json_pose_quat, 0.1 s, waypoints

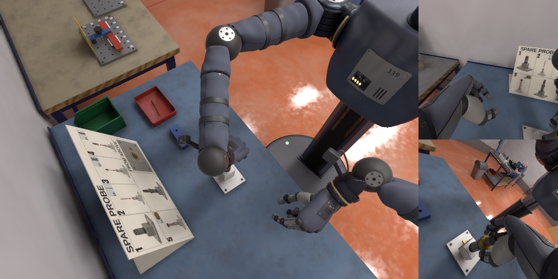R 508 -147 963, -1 1 -100, -96 -28 0, 37, tips 15 21 124, 24 73 125, 6 73 126, -10 40 66, -22 39 59. L 535 68 1054, 24 -56 -79, -92 -40 0, 13, tips 15 -27 124, 15 -67 126, 7 -43 74, -10 -40 66, -21 -39 60. Base. Camera 768 80 1723, -30 -37 -88, -76 65 -1
{"right": {"position": [0.508, -0.147, 0.963], "rotation": [0.004, -0.798, 0.602, 0.007], "gripper": 0.037, "thumb": [0.015, 0.021, 0.124], "index": [0.024, 0.073, 0.125], "middle": [0.006, 0.073, 0.126], "ring": [-0.010, 0.040, 0.066], "little": [-0.022, 0.039, 0.059]}, "left": {"position": [0.535, 0.068, 1.054], "rotation": [0.179, 0.792, -0.518, 0.271], "gripper": 0.013, "thumb": [0.015, -0.027, 0.124], "index": [0.015, -0.067, 0.126], "middle": [0.007, -0.043, 0.074], "ring": [-0.010, -0.040, 0.066], "little": [-0.021, -0.039, 0.060]}, "base": [0.000, 0.000, 0.000]}

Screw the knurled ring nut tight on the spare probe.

{"right": {"position": [0.509, -0.149, 0.963], "rotation": [-0.001, -0.853, 0.523, -0.001], "gripper": 0.035, "index": [0.024, 0.072, 0.125], "middle": [0.006, 0.072, 0.126], "ring": [-0.010, 0.041, 0.065], "little": [-0.021, 0.039, 0.058]}, "left": {"position": [0.535, 0.067, 1.054], "thumb": [0.015, -0.028, 0.124], "middle": [0.007, -0.043, 0.075]}}
